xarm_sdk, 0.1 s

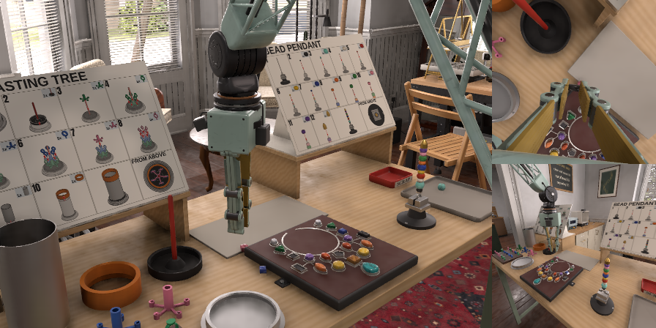R 759 -152 88, 2 0 -100, 53 -85 1, 22. Base. Camera 7 457 559, 72 -60 -34, -65 -76 -2
arm.set_servo_cartesian([759.2, -152.0, 87.7, 179.5, -1.0, 31.9])
arm.set_gripper_position(106)
base.move(0.0, 0.0, 0.0)

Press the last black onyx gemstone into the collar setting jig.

arm.set_servo_cartesian([710.1, -162.3, 90.6, 180.2, 0.2, 48.4])
arm.set_gripper_position(68)
base.move(0.0, 0.2, 0.0)
